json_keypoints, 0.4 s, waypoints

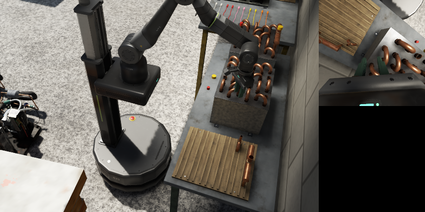R 617 -49 260, 0 0 -100, -61 80 0, 30. Base. Camera 601 -1128 1254, -23 64 -73, 94 33 0
{"arm": {"points": [617.6, -49.3, 379.8, 632.4, -68.7, 259.7, 602.3, -29.2, 259.9]}, "base": [0.0, 0.0, 0.000]}

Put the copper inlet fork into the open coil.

{"arm": {"points": [646.9, -102.2, 345.6, 669.6, -114.4, 225.5, 622.8, -90.3, 225.7]}, "base": [-0.2, -0.1, 0.000]}
